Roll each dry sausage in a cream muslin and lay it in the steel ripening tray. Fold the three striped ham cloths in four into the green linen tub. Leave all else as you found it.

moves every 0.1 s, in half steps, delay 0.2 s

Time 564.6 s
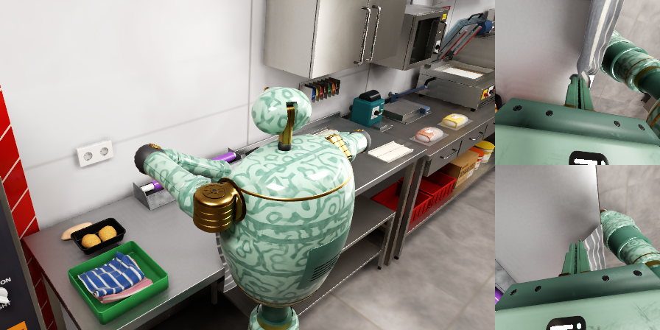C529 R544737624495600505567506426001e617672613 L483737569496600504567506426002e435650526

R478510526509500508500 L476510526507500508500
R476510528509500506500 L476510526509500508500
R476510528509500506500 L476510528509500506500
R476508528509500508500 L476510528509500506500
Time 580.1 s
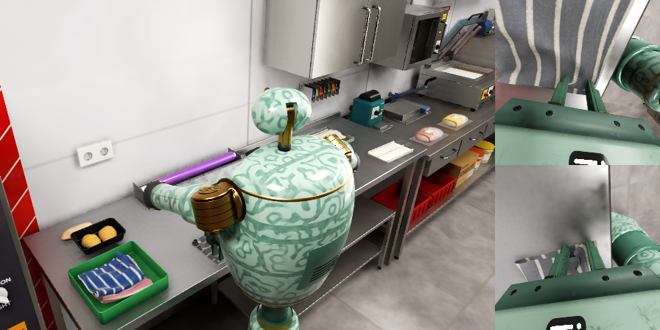C529 R544777619499600501567502426032e609692608 L484777563499600501567502426032e439680523

R498468500500498500500 L500472500
R498464500500496500503 L502468498500500500503
R498462500500490500500 L500466498
R496464497500484500500 L497468495498500500505
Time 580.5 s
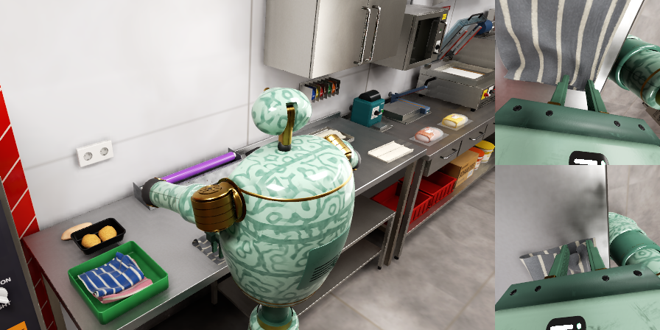C529 R544772619499600501568502427032e610690609 L484773563499600501567502426032e438678523

R493462496500482500500 L495468493
R487464495500482500503 L494468491
R484466497500482500500 L492468490
R484466497500482500500 L490470488500500500503
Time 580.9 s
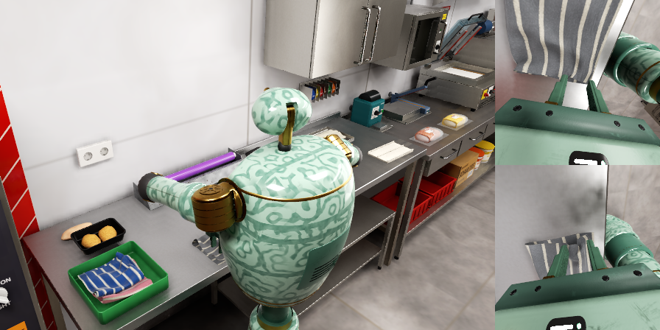C529 R543764619499600501575502434038e611686611 L483766562499600501567501426037e436673523

R485470495498486500500 L490474488
R485474495500488500500 L492476488
R491484496500492500500 L493486492
hold
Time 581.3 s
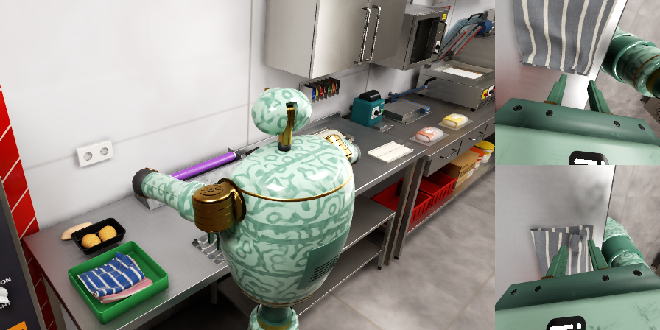C529 R539758618499600501582501443038e610685612 L481760559499600501567501426040e432668521

L500500498
hold
R498500498 L500498498
R485498493500494500500 L495496493503498495500
R470496488500486500500 L489492485506496489504
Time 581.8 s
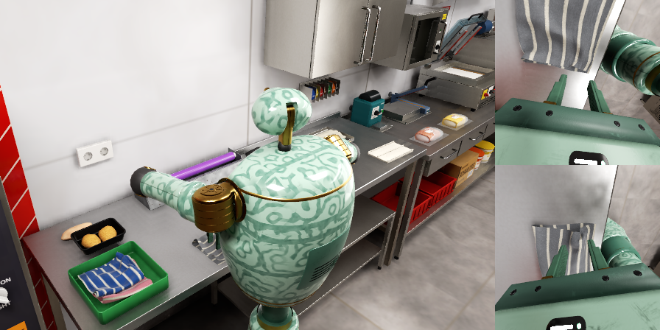C529 R538757618499600501584502445038e609685613 L480759559499600501567501426040e431667520

R459494481500482500500 L484490480509494486500
R453494480502482500500 L482488480510494484504
R451496480502480500500 L484488478510492482500
R452496478500480500500 L484488478510492482500
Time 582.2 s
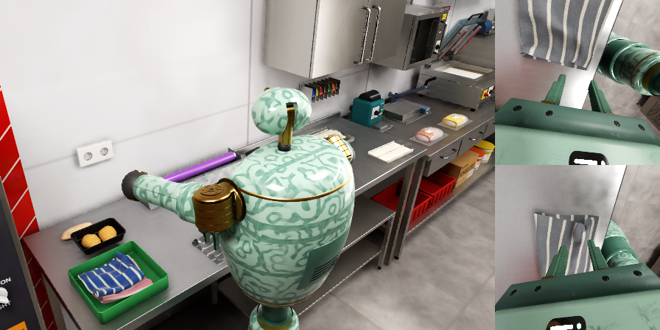C529 R532756615499600501589502454038e605687613 L478757556507600506569499428046e426667515

R450496477500478498500 L484488478510492482500
R446496474500476500500 L482488478510492480505
R444498476500476500500 L482490478511492478500
R444498476502476500500 L484490478513492478503
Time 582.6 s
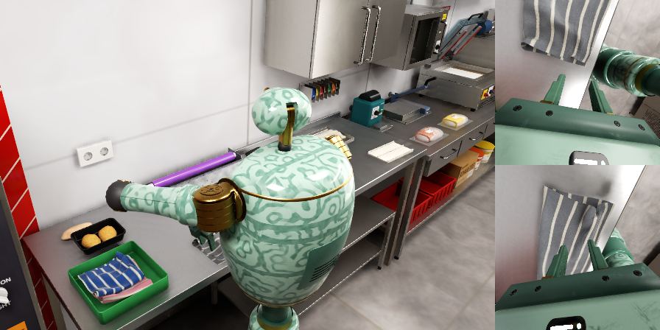C529 R521755611499600501595501468038e595691614 L475755552519597513573495432051e418667501

R444498474502474500500 L486490479513490478500
R444498474500474500500 L488492479513490478503
R442500474500472500500 L490494481513490476500
R442498474500470500500 L491496484514490474500
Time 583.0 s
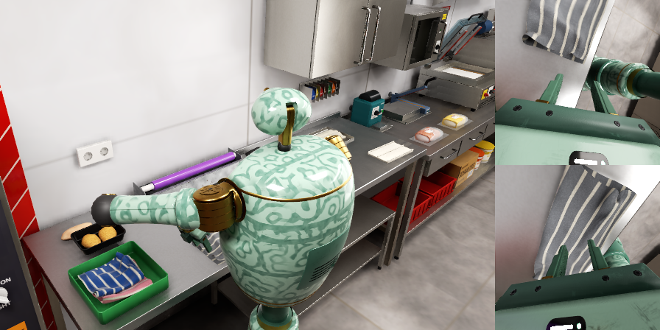C529 R510755606499600501599501486038e583695614 L471753547533592523576489436057e413669486

R442500474500468500500 L489498483514490474500
R444502476500470500500 L492498482514490474504
R442504476500470500500 L492500482514490474500
R444504474500470500500 L491502484513490476503
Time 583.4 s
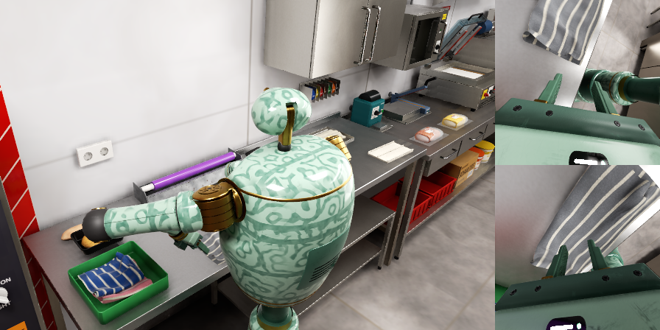C529 R498755600500600501600500507038e570697613 L469752544547582534577480440061e412671472

R444506474500468502500 L493502484513490476500
R446508476500468502500 L495502485513490476500
R450510477500470500500 L495504485513490476500
R452510478500472500500 L497502487515490479504
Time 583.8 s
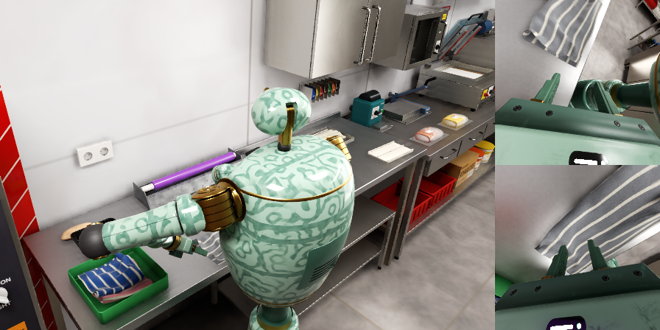C529 R487756596500600500597500526038e558698609 L468753541557570543577473443064e413675460

R455510478500472500500 L496500491513490478500
R459510481500472500500 L497500493513492478500
R463512482500474502500 L501498496512492480500
R466514485500476502500 L500496498512492482500
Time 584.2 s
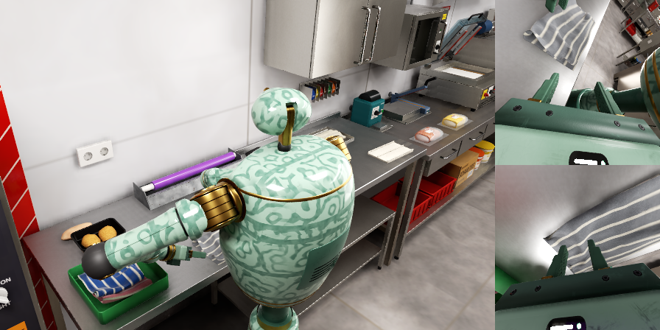C529 R476759591501600500587500548038e548699604 L467753538564554554576464446068e417682450

R472520486502480500500 L500496500507494487500
R476526487502484500500 L502498500503498495503
R478532487500486502500
R482532490500488502500
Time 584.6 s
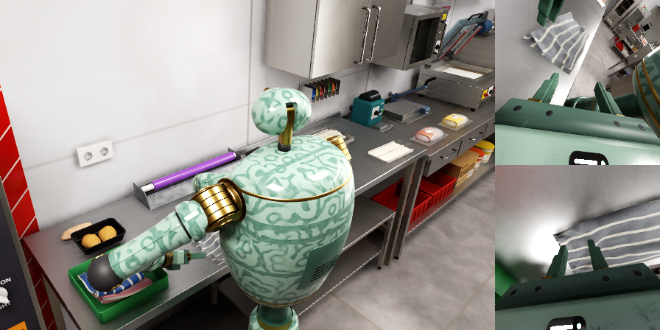C529 R469763588501600500578499562038e540700599 L467752538567543560574459447068e421688445

R491520496
R498508498
hold
R500500500500500500500
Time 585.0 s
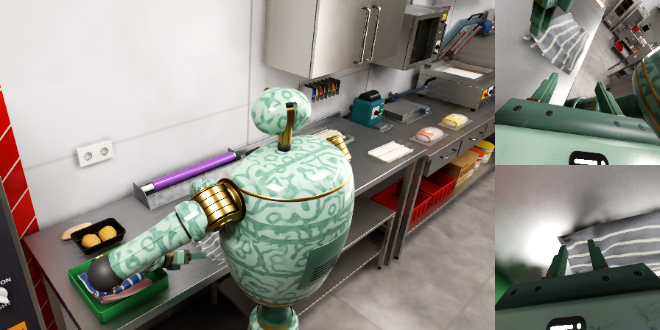C529 R466768586500600500574500567038e537701594 L467753538567543561574459447071e421688445

hold
hold
R504502501
R507508504
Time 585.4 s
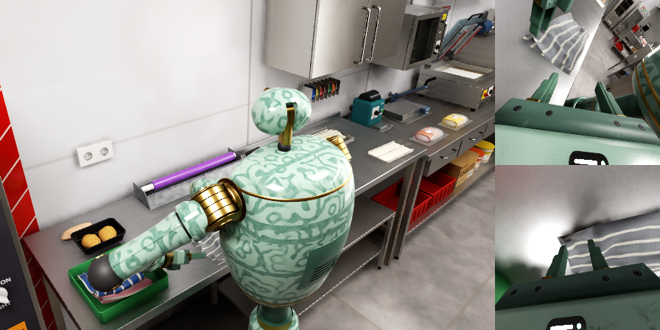C529 R466768586500600500574500567038e536701594 L467752538567543561574459447071e422688445

R509514504
R507516504
R504516501
R502516500
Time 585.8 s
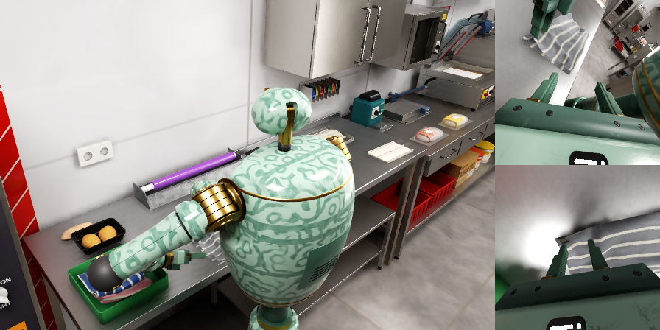C529 R467771587500600500574500567038e537702594 L467752538567543560574459447071e421688445

R500516500
R500516500
hold
hold
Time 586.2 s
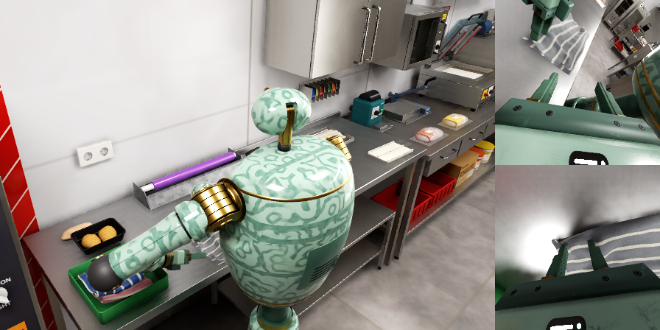C529 R467774587500600500574500567038e537703593 L467752538567543560574459447071e421688445

hold
R502500500
R502502500
R502504500
R500506500
R500506498
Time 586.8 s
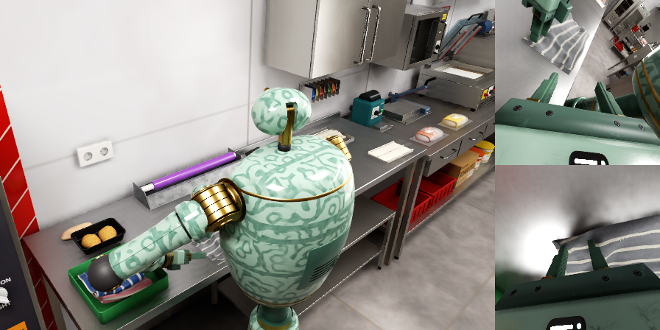C529 R467775587500600500574500567038e537703593 L467752538567543561574459447071e421688445

R500508498
R500508500
R500506500
R502506500
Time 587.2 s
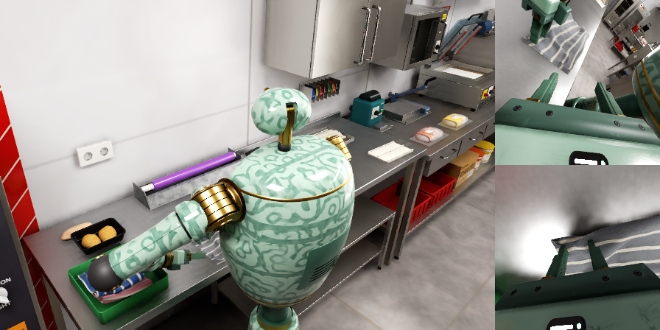C529 R467776587500600500574500567038e537704592 L467753538567543560574459447071e421688445

hold
R502506500500500500503
R502506502500500500495
R504506503
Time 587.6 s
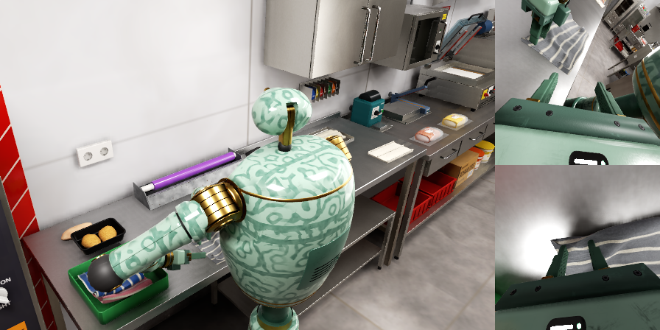C529 R467777587500600500574500567039e537704592 L467752538567543561574459447071e421688445

R505506505500500498490
R509506506
R509506506500500498495
R509506506
